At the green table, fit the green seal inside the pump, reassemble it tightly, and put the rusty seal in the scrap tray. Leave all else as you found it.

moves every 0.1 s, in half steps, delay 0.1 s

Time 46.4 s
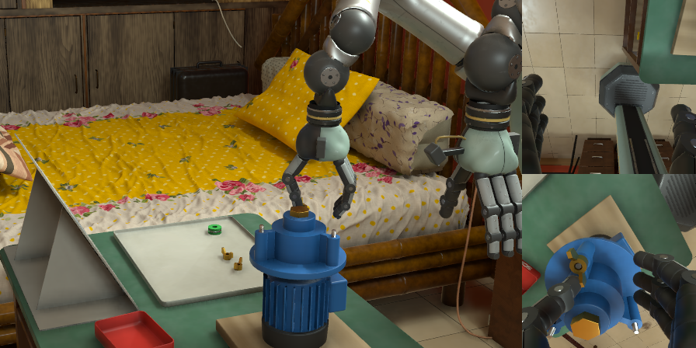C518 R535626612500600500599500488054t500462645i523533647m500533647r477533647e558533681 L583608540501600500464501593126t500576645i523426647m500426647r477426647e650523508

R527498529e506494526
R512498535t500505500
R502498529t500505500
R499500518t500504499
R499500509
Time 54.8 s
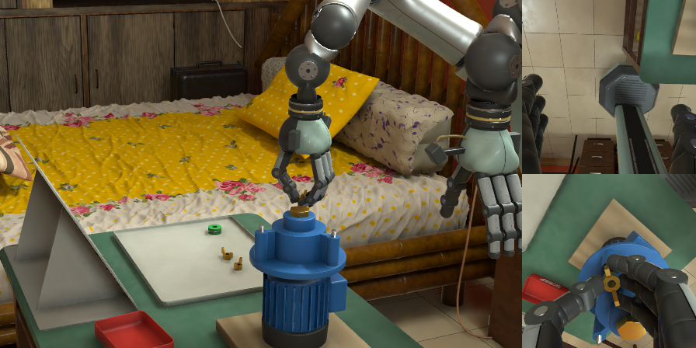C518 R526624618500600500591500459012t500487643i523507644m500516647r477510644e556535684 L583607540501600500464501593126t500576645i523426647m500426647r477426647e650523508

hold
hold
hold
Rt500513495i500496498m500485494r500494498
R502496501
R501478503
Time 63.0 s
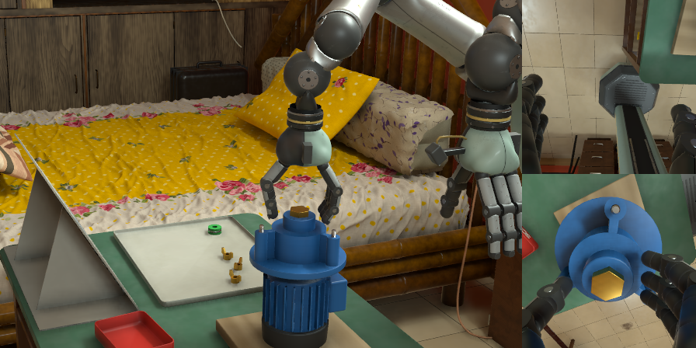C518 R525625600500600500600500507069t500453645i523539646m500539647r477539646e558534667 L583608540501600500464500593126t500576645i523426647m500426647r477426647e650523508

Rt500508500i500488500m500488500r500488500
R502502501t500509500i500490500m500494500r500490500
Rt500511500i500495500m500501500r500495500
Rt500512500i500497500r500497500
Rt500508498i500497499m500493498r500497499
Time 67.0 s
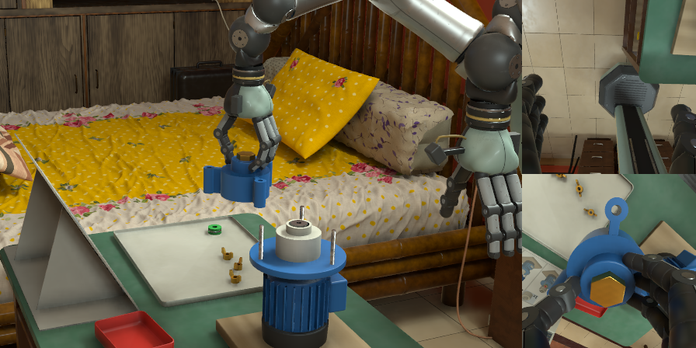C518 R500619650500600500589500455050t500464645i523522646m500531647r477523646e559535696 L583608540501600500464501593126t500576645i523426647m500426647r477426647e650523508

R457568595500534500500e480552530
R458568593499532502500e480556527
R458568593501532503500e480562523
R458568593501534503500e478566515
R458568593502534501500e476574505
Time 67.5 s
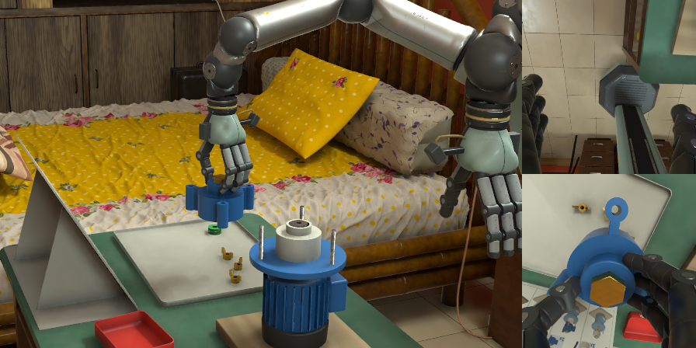C518 R487639675500600500571499430050t500464645i523522646m500531647r477523646e554549705 L583608540501600500464501593126t500576645i523426647m500426647r477426647e650523508

R456568592502534501500
R458568589501532503500
R463568580501528503500
R474566561502522501500
R484556535501514503500
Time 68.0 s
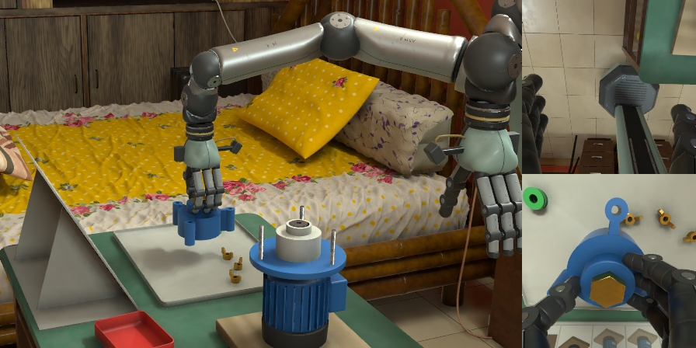C518 R474660700501600500546499411050t500464645i523522646m500531647r477523646e548569703 L583607540501600500464501593126t500576645i523426647m500426647r477426647e650523508

R494544515
R501528503
R504512498
R504498498
hold
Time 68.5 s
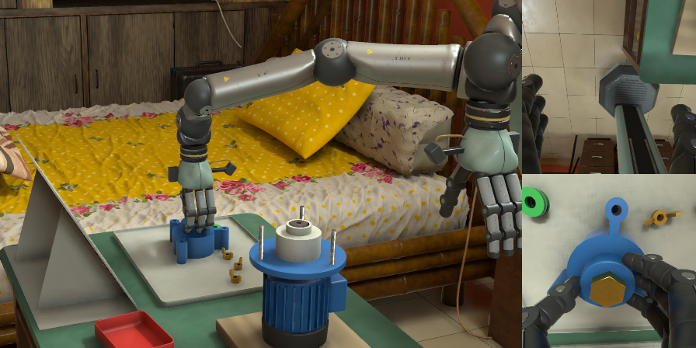C518 R471672706500600500540500408050t500464645i523522646m500531647r477523646e546579699 L583607540501600500464501593126t500576645i523426647m500426647r477426647e651523508

hold
R505498499t500514497i500494498m500489498r500494498
Rt500501500i500499500m500499500r500499500
Rt500499500i500501500m500501500r500501500
Ri500501500
Rt500501500i500501500m500501500r500501500
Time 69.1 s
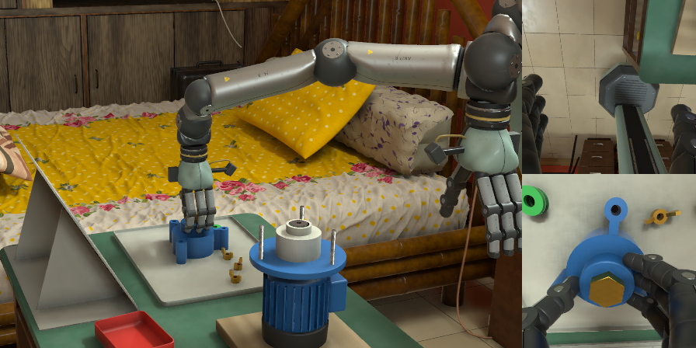C518 R471672705500600500540500408053t500462645i523523646m500533647r477524646e546580699 L583608540501600500464501593126t500576645i523426647m500426647r477426647e650523508

Rt500500499i500502500m500501500r500501500
Rt500496500i500506500m500505500r500506500
Rt500492500i500515500m500508500r500515500
Rt500488500i500519500m500510500r500519500
Rt500488500i500518500m500511500r500517500
Rt500490500i500513500m500510500r500513500
Rt500495500m500506500r500507500
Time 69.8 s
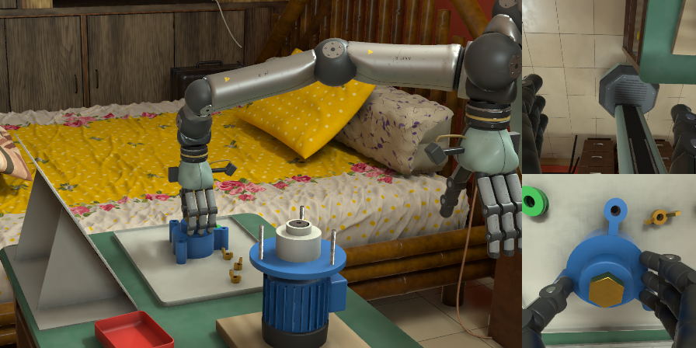C518 R472672705500600500540500408074t500452645i523541646m500543647r477542647e546580699 L583608540501600500464501593126t500576645i523426647m500426647r477426647e650523508

Rt500499500
Rt500501500
R503486499t500502500
R504464498t500502500
R508438491500498500500
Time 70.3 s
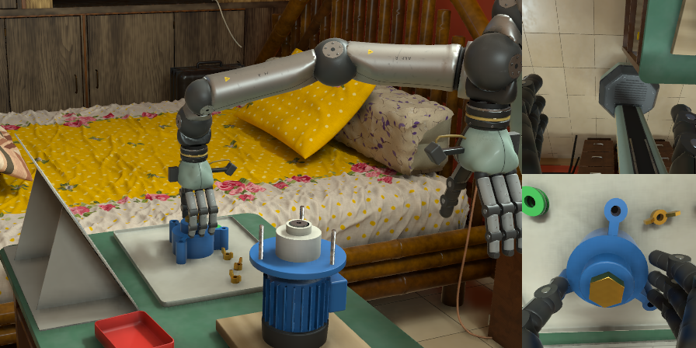C518 R471672705500600500540500408083t500448645i523548646m500548647r477548647e546579699 L583608540501600500464501593126t500576645i523426647m500426647r477426647e650523508

R515414481500494500500
R526406459500486500500
R540416431501478498500
R551436412501472498500
R553448401499466497500
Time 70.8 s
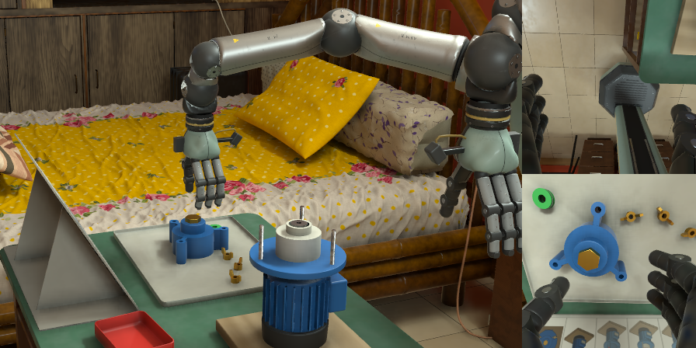C518 R476651697499600500549500413082t500449645i523548646m500548647r477548647e549563705 L583607541501600500464501593126t500576645i523426647m500426647r477426647e650523508

R553454397499464497500
R555456393498464499500
R555456398498466499500
R553454397500466500500e501464466
R554454395500464500500e504452454
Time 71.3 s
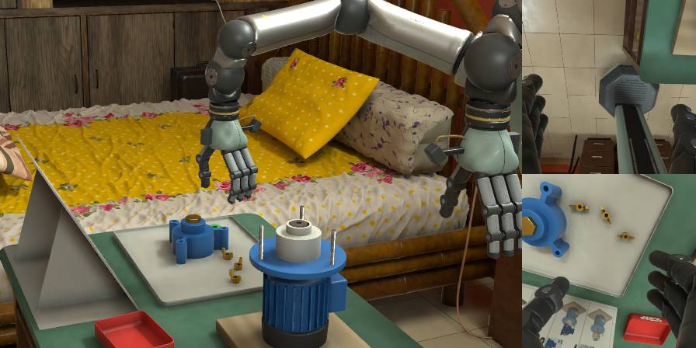C518 R490638669499600500575500434082t500449645i523548646m500548647r477548647e553553707 L583608540501600500464501593126t500576645i523426647m500426647r477426647e650523508

R555456398499464497500e504454449
R555456398499466497500e501464445
R554456395498466499500e507456440
R553460397498464499500e511456433
R555466393500464500500e509466429
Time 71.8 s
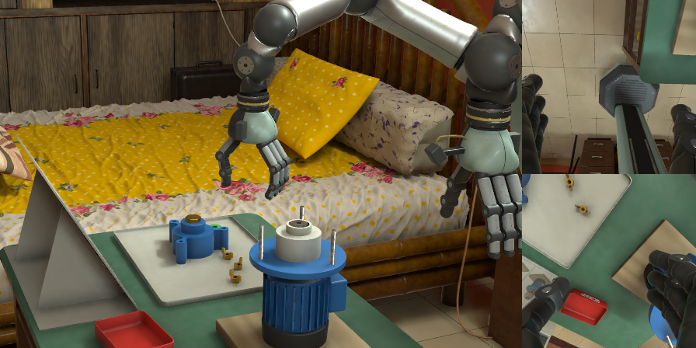C518 R505627641500600500592500462082t500449645i523548646m500548647r477548647e555540694 L583608540501600500464501593126t500576645i523426647m500426647r477426647e650523508

R557476394500464500500
R555484393498464499500
R551492400498468499500
R546496413498472499500
R537502431498478499500
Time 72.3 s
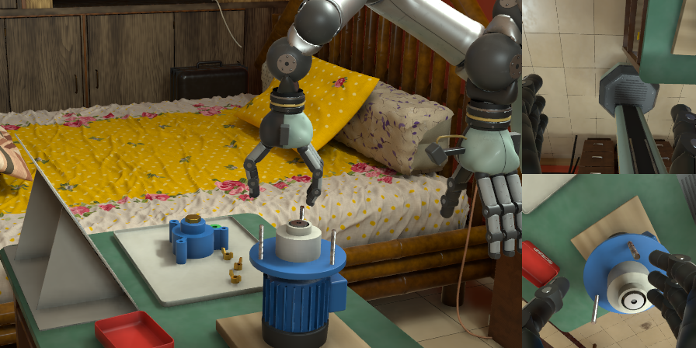C518 R519621612500600500600500494082t500449645i523548646m500548647r477548647e557534676 L583608540501600500464501593126t500576645i523426647m500426647r477426647e650523508

R526508455500484500500
R516508477
R507504492
hold
hold
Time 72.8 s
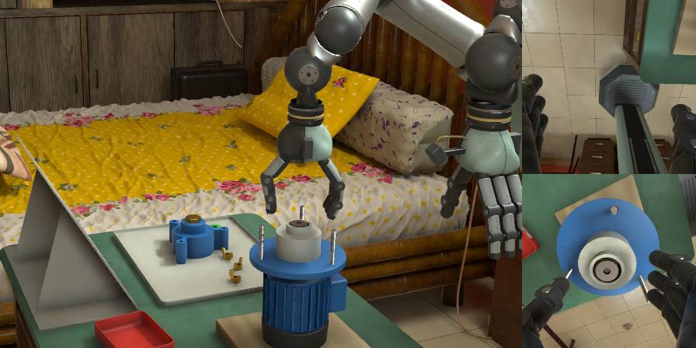C518 R526623600500600500600500507082t500449645i523548646m500548647r477548647e557535667 L583608540501600500464500593126t500576645i523426647m500426647r477426647e650523508

R501498503500498500500
hold
hold
R501506503t500504500i500496501m500497500r500496500
R501516503t500507500i500492501m500494500r500493500e497506498
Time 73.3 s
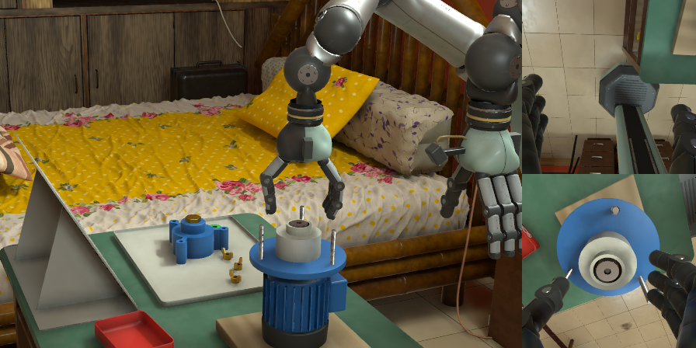C518 R525623600500600500600500508082t500449645i523548646m500548647r477548647e557535667 L583608540501600500464500593126t500576645i523426647m500426647r477426647e650523508

R503524502t500510500i500489500m500490500r500490500e495510497
R503528502t500510500i500488500m500489500r500489500e492514498
R503524502t500508500i500489500m500488500r500488500e492516498
R502516501t500508500i500489500m500488500r500488500e494512499
R502508501t500509500i500488500m500488500r500488500e497508498
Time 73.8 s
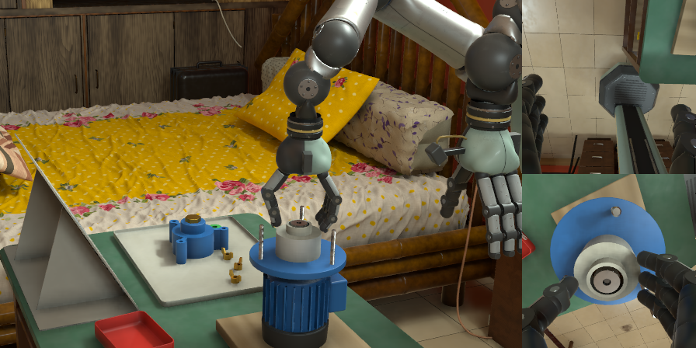C518 R525629600500600500600500508060t500459645i523535647m500537647r477536647e556537667 L583608540501600500464500593126t500576645i523426647m500426647r477426647e650523508

Rt500511500i500493500m500488500r500489500e499504497
Rt500512500i500494500m500494500r500495500
Rt500505500i500499500m500499500r500499500
R501500503t500504498i500497499m500496498r500499499
R501498503t500509497i500495498m500491497r500496498
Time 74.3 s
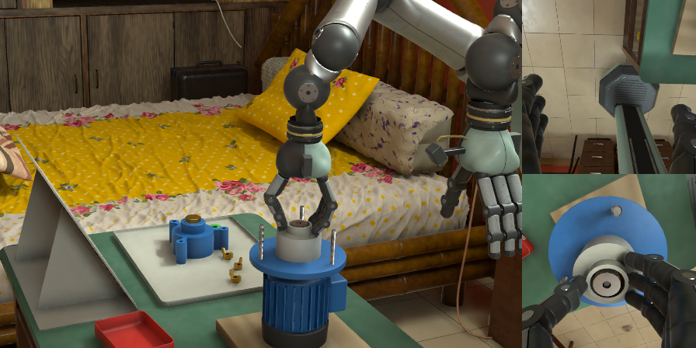C518 R525630600500600500600500508040t500469645i523524647m500527647r477524647e556538667 L583608540501600500464500593126t500576645i523426647m500426647r477426647e650523508

R502484504t500513496i500492498m500489497r500493498
R503466502i500494498
R502454501t500514496i500494499m500486497r500494499
R502448501i500495499m500483496r500495499
R502448501
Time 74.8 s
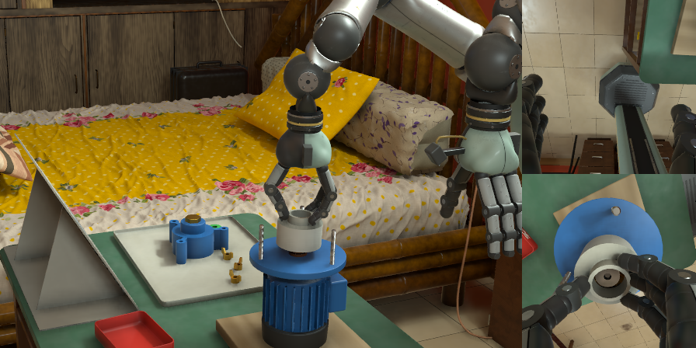C518 R525624600500600500600500508038t500472644i523517645m500527647r477518645e557535667 L583608540501600500464501593126t500576645i523426647m500426647r477426647e650523508

R502448501t500514496
R501452503e524470491
R502456501e528466488
R503472502e518478492
Re505494496
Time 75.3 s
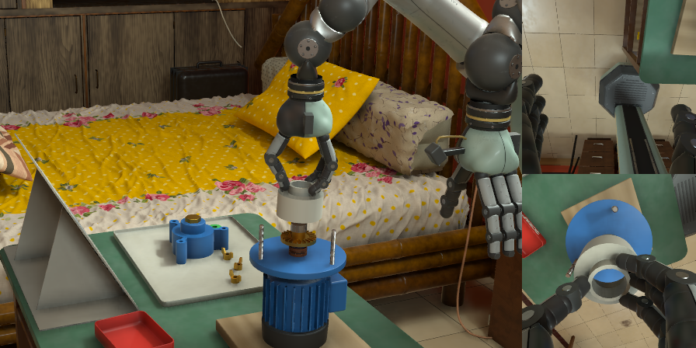C518 R525611600500600500600500508037t500472644i523516645m500527647r477517645e563527666 L583608540501600500464501593126t500576645i523426647m500426647r477426647e650523508

hold
hold
hold
hold
R499492518500502500500
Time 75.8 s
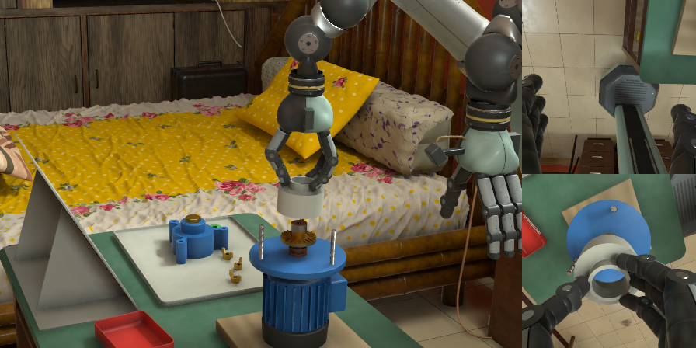C518 R525610600500600500600500508037t500472644i523516645m500527647r477517645e564526666 L583608540501600500464501593126t500576645i523426647m500426647r477426647e650523508

R495486536500506500500
R492488562498508499500
R488496585498510499500
R484508608500514500500
R483520617500516500500e499510590
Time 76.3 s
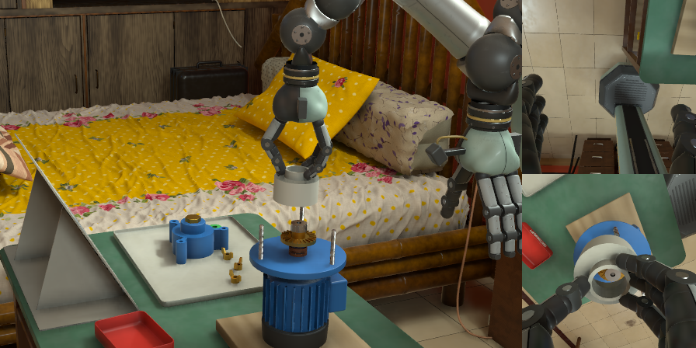C518 R523609612500600500600500502037t500472644i523516645m500527647r477517645e563526677 L584608540501600500464500593126t500576645i523426647m500426647r477426647e650523508

R483544613500518500500e496520588
R486566600500518500500e488536576
R488584588502516501500e484546564
R491596580502516501500e483552557
R491598576500516500500e479568557
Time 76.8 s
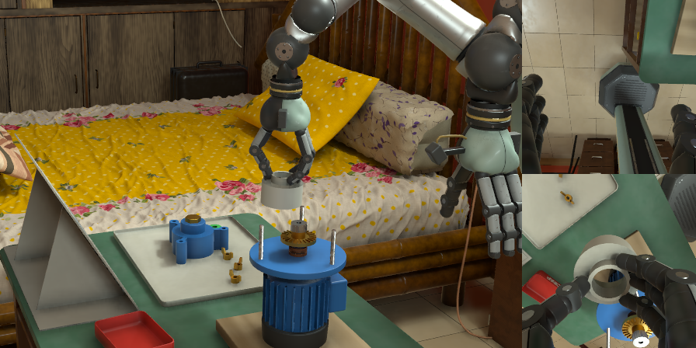C518 R518623641500600500599500486037t500472644i523516645m500527647r477517645e561533700 L583608540501600500464500593126t500576645i523426647m500426647r477426647e650523508

R490600577500516500500e480576558
R491600576500516500500e484580555
R493600577500516500500e490578550
R491598571502514501500e495578545
R493596565502514501500e497574537
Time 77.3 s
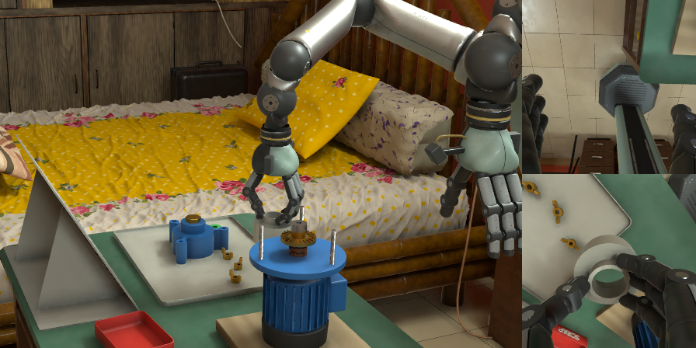C518 R515651661501600499596499471037t500472644i523516645m500527647r477517645e557553716 L583608540501600500464501593126t500576645i523426647m500426647r477426647e650523508

R497586549500510500500t500513497m500482495e497566526
R498570531499506502500e496552514
R499552513e495536504
R501536503e493528496
R503516499e494518494
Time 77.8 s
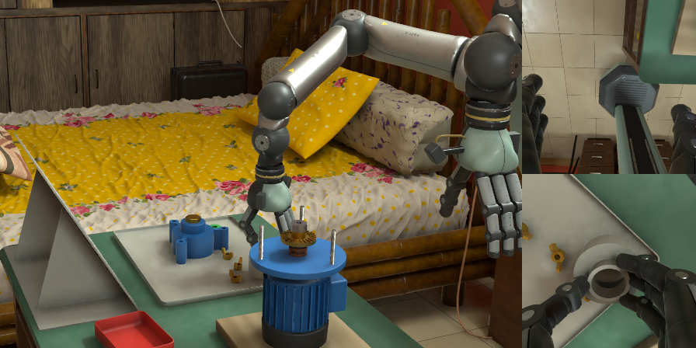C518 R513673673501600500593499463037t500472644i523515645m500526647r477516645e556569723 L583607540501600500464501593126t500576645i523426647m500426647r477426647e650523508

R503502499
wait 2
R503502499t500508498i500499500m500492498r500499500
Rt500501500i500500501m500499500r500500501
Rt500499500i500501500m500501500r500501500
hold
Rt500499500i500502500m500501501r500502500
Rt500499500i500502500m500502500r500502500
Rt500495499i500507500m500506500r500507500
Rt500491500i500517501m500511500r500514501
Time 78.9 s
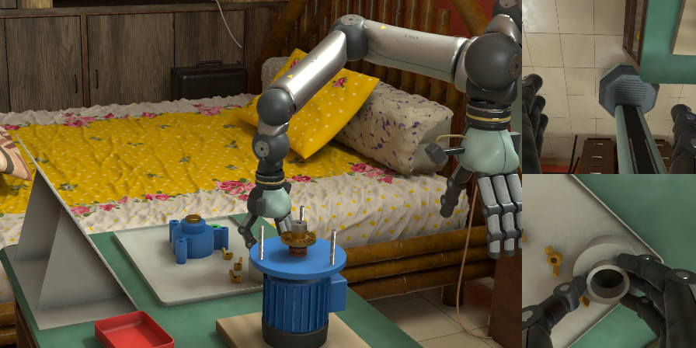C518 R512675673500600499593500463041t500469645i523516645m500527646r477518645e556571723 L583608540501600500464501593126t500576645i523426647m500426647r477426647e650523508

Rt500487499i500518501m500513500r500516501
Rt500490500m500513500r500513501
Rt500497500i500507501m500511501
Rt500502501m500508501r500506501
R503486499t500504500m500499500
